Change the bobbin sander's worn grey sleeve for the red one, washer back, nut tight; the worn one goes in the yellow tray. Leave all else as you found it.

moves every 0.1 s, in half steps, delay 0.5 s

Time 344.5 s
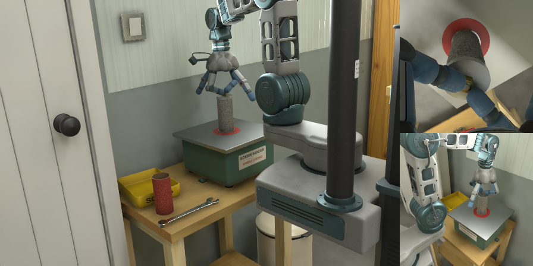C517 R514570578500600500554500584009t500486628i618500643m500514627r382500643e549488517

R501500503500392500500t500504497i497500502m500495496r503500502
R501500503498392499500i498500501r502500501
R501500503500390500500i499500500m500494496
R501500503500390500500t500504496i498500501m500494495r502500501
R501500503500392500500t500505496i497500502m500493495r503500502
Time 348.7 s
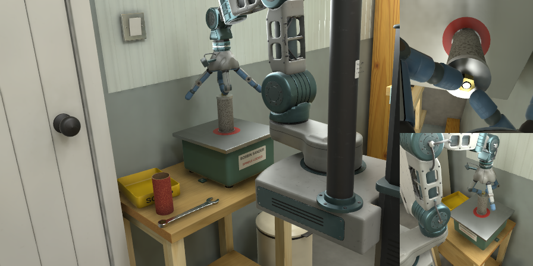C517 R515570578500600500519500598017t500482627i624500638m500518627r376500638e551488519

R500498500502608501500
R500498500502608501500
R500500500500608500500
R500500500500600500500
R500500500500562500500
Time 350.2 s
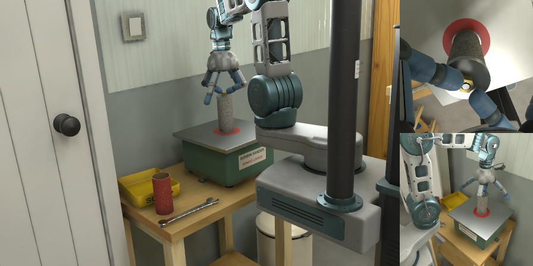C517 R514570578500600500587500451010t500486627i624500638m500515627r376500638e542488513

R500502500500396500500t500503498i495500505m500495497r505500505
R502500501500392500500i493500505m500495497r506500505
R502500501500392500500t500504498i493500505r505500504
R502500501500394500500i493500505m500494495r505500504
R502502501500394500500t500505497i493500505r506500505
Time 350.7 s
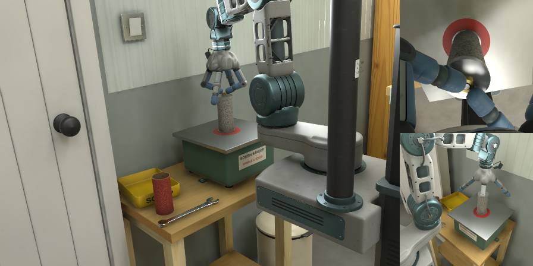C517 R514570578500600500600500496008t500486627i621500640m500514627r379500641e544488514

R502502501500392500500t500505496i493500505m500493494r507500505
R502502501500392500500i493500505r505500503
R502502501498394499500i493500504r503500502
R502502501498394499500i493500504r504500503
R502502501500394500500r506500503
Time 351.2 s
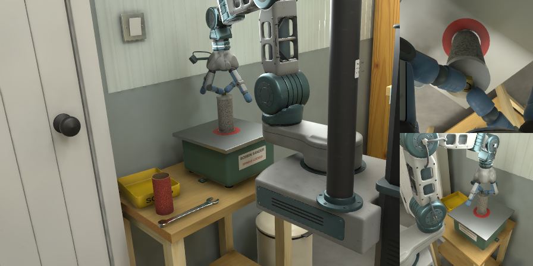C517 R514570578500600500565500576008t500486628i612500647m500514628r386500646e549488517

R502502501500394500500i495500502r503500502
R501502503500392500500
R501502503498392499500i496500502r502500501
R501502503500394500500i498500501r501500500
R501502503500394500500
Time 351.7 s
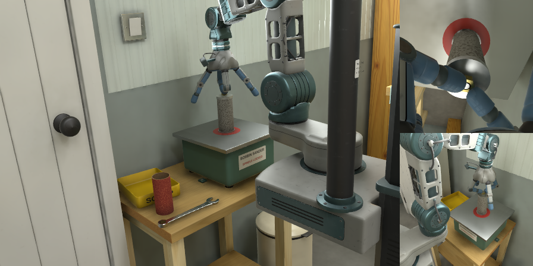C517 R514570578500600500461500592008t500487628i602500654m500514628r395500652e554488520

R501502503500392500500r502500501
R501502503498392499500r504500502
R501502503500394500500
R501502503500394500500
R501502503500392500500r503500501
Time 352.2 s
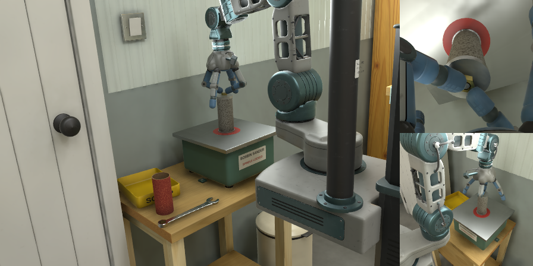C517 R514569578500600500401500516008t500487628i598500656m500514628r396500653e558488523

R501502503500392500500
R499502502500394500500
R499502502500394500500
R499502502500400500500
R499502502500436500500
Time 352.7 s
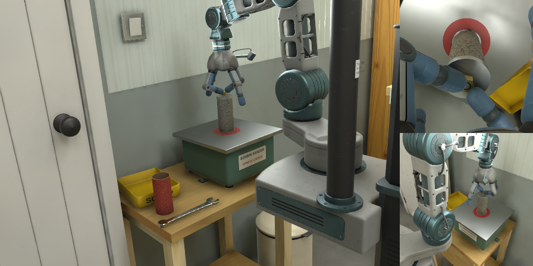C517 R515569578500600500433500425008t500487628i597500656m500514628r401500655e562488526

hold
hold
hold
R500502500500504500500t500502498m500496497
R500502500500512500500t500500499m500500501
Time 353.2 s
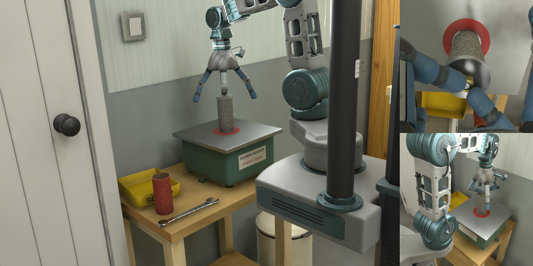C517 R515569578500600500504500400008t500487628i597500656m500514628r402500655e564489528

R499502502500550500500t500498500m500502500
R499502502500590500500t500496500m500505500
R499500502500608500500
R500500500500610500500e495500497
R500500500500610500500t500499500i506500497m500501500r494500497
R500500500500610500500t500499500i516500491r484500491
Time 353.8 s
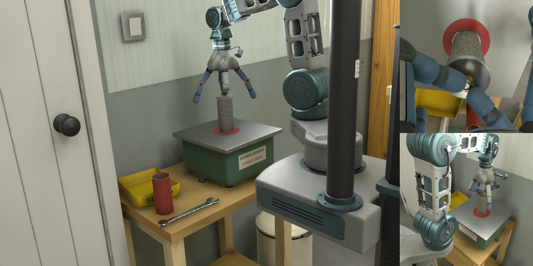C517 R515569578500600500498500400009t500486627i597500656m500514628r402500655e564489527

R498500499500610500500i518500489r482500489
R498500499500608500500i517500489r484500489
R500500500499608502500i512500491r488500491
R500500500499610502500i508500493
R500500500500610500500r495500496
